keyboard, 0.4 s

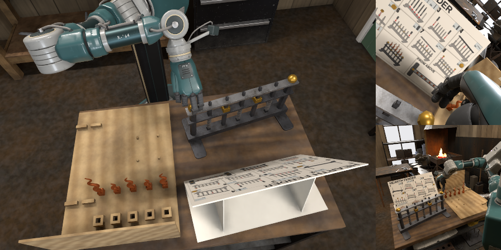R -7 600 456, 0 100 0, 28 0 -96, 38, tips 15 20 124, 24 74 125, 6 73 125, -10 41 66, -21 39 59. Base. Camera 823, -3 85 53, 100 4 0

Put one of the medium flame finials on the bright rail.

> r9 ring 0 -1 0
